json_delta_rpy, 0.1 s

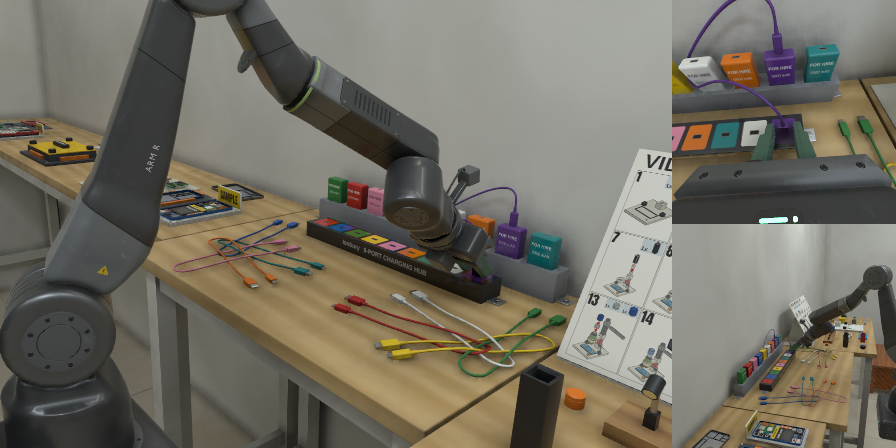R 636 -182 52, 77 1 -64, 1 -100 0, 26. Base. Camera -130 -672 385, 65 70 -29, 74 -67 4

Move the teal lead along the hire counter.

{"arm": {"position": {"x": -4.0, "y": 0.0, "z": 3.0}}}
